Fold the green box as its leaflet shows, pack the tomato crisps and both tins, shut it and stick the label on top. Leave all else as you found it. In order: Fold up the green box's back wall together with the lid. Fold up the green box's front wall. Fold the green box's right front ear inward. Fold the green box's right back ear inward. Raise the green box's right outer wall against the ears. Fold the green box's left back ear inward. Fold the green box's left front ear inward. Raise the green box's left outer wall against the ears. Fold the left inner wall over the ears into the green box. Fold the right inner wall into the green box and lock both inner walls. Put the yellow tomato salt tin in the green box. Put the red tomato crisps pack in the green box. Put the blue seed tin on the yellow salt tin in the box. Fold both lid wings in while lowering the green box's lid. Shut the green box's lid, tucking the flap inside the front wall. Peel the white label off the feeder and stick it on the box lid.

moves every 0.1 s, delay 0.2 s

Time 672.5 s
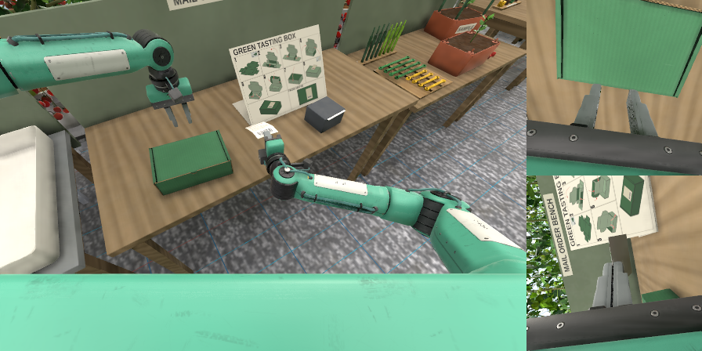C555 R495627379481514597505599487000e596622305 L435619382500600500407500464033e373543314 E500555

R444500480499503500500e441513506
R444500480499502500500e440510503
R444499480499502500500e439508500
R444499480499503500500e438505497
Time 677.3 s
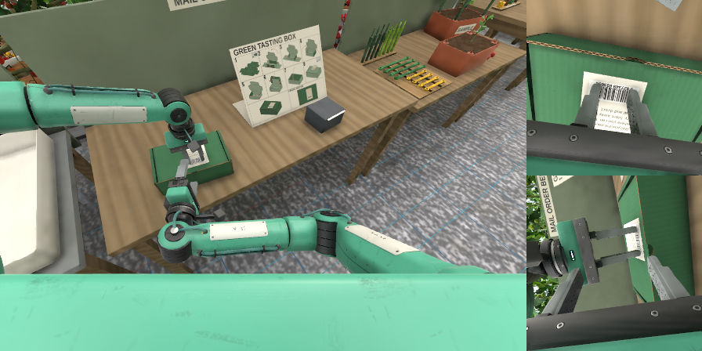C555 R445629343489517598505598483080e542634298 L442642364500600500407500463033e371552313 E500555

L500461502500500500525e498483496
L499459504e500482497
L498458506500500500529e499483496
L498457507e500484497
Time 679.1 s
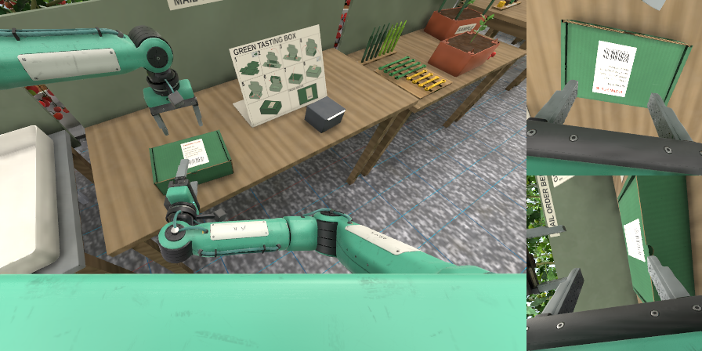C555 R448626343485517597506598484080e547634300 L441612369500600500407500463087e370539310 E500555

R537471502500485500500e559483519
R522482501500490500500
hold
R500498499
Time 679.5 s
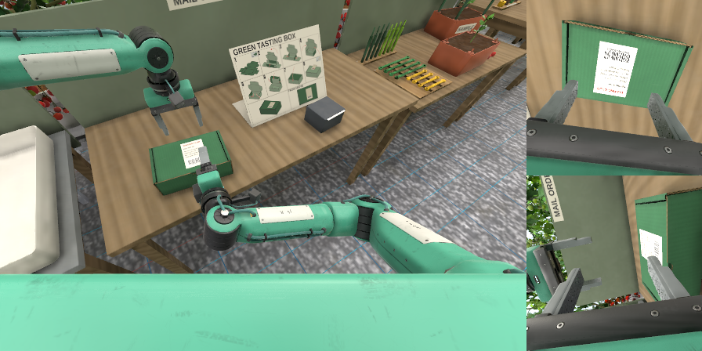C555 R461616344466518592509598485080e568629307 L440612369500600500407500463087e369539310 E500555

hold
hold
hold
hold
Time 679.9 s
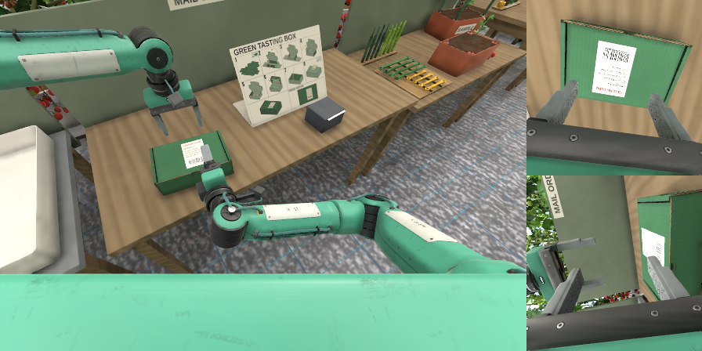C555 R462615344466518592509598485080e569629307 L440612369500600500407500463087e370539310 E500555

hold
hold
hold
hold
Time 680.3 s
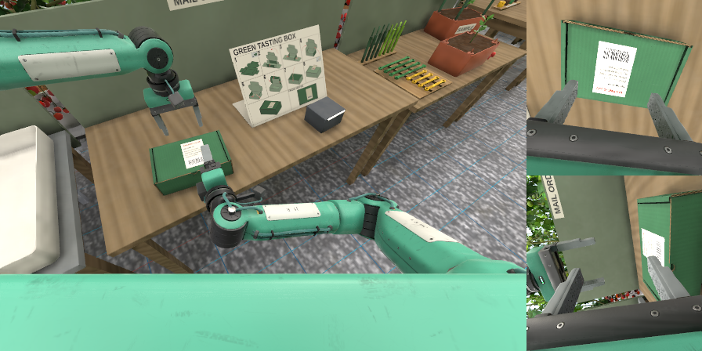C555 R462616344466518592509598485080e569629307 L440612369500600500407500463087e369539310 E500555

hold
hold
hold
hold
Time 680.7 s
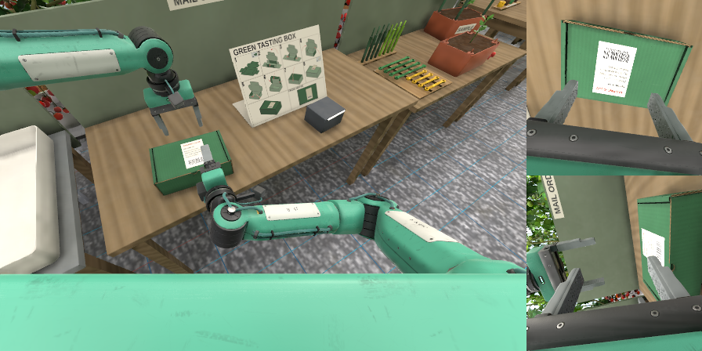C555 R462616344466518592509598485080e569629307 L440612369500600500407500463087e369539310 E500555

done
